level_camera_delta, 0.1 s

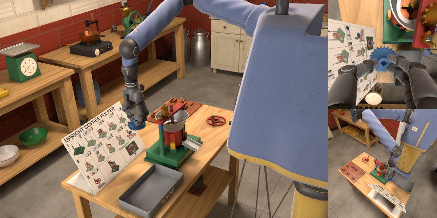R -188 805 1416, -1 100 0, 81 1 -59, 20, tips 0 -21 176, 15 22 178, -15 21 178. Base. Camera 1057, -3 47 88, 100 6 0

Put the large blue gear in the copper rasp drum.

R517472545499499499485t500518493i500484494m500485494 B500500500
